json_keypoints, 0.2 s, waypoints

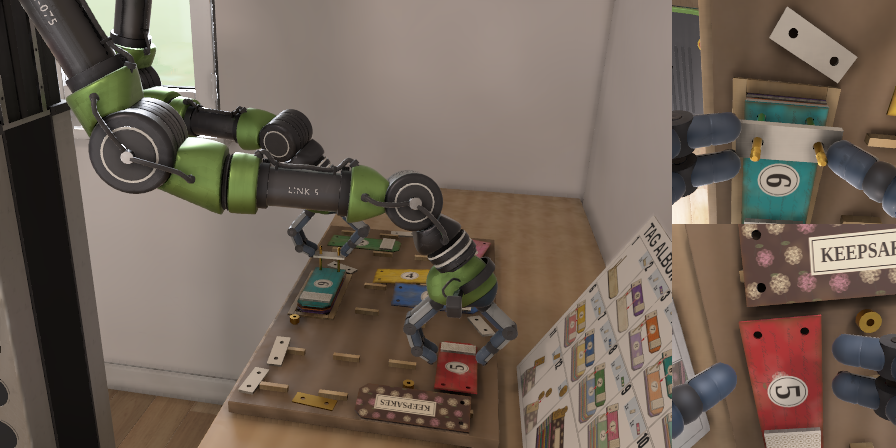R 641 -131 73, 2 -5 -100, -100 0 -2, 51, tips 0 -34 131, 12 33 133, -12 33 133. L 394 175 69, 3 0 -100, 100 2 3, 45, tips 0 31 129, 12 -30 131, -12 -31 131. Base. Camera 638 -930 583, -19 91 -37, 98 21 1
{"right": {"points": [638.7, -124.7, 193.1, 676.3, -130.4, 73.9, 605.6, -130.7, 72.6], "thumb": [0.0, -34.4, 131.2], "index": [11.5, 33.4, 132.6], "middle": [-11.5, 33.3, 132.6]}, "left": {"points": [391.2, 174.5, 189.4, 426.8, 175.4, 70.3, 362.1, 174.1, 68.6], "thumb": [0.0, 31.4, 129.3], "index": [11.5, -30.4, 130.7], "middle": [-11.5, -30.5, 130.7]}, "base": [0.0, 0.0, 0.000]}

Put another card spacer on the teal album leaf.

{"right": {"points": [638.6, -124.8, 193.2, 675.9, -130.5, 74.0, 605.7, -130.8, 72.7], "thumb": [0.0, -34.6, 131.8], "index": [11.5, 33.4, 133.1], "middle": [-11.5, 33.3, 133.1]}, "left": {"points": [391.3, 174.1, 182.8, 419.6, 174.9, 63.6, 369.6, 173.9, 62.2], "thumb": [0.0, 17.0, 122.9], "index": [11.5, -19.9, 126.8], "middle": [-11.5, -18.5, 125.7]}, "base": [0.2, 0.2, 0.000]}
